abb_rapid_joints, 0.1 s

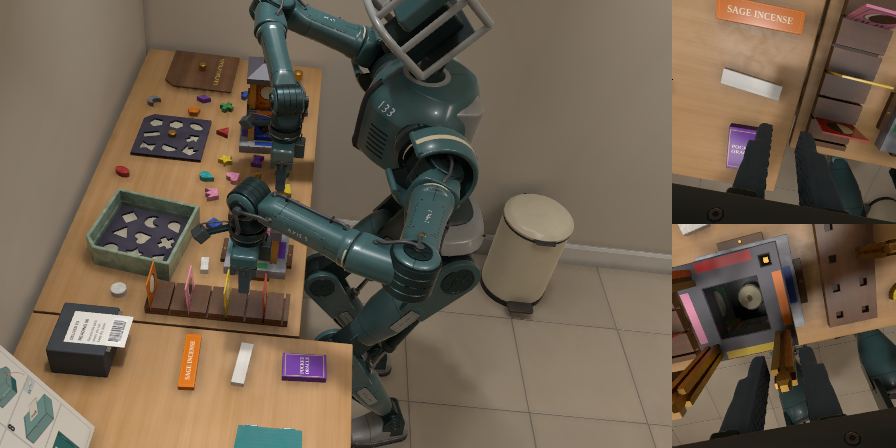R joints 112 6 -100 106 -70 78 106, 328 52 201, 0 0 -100, -18 -98 0, 26. L joints 110 70 -105 107 98 -92 26, 423 348 197, 0 -1 -100, -18 -98 1, 21. Torso joints 336. Base. Camera 509 1291 1223, -19 -72 -67, -98 15 12
T_ROB_R: MoveAbsJ [112.2,6.3,-99.5,105.9,-70.0,77.8,105.8], vmax, fine, tool0;
T_ROB_R: g_MoveTo 26.1;
T_ROB_L: MoveAbsJ [110.2,69.5,-104.5,107.0,98.1,-91.9,26.5], vmax, fine, tool0;
T_ROB_L: g_MoveTo 20.7;
Set_torso [336.4];
Set_base [0.0,0.0,0.0];

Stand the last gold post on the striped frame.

T_ROB_R: MoveAbsJ [114.2,6.8,-97.2,104.9,-67.4,80.2,104.9], vmax, fine, tool0;
Set_base [-0.1,-0.1,0.0];
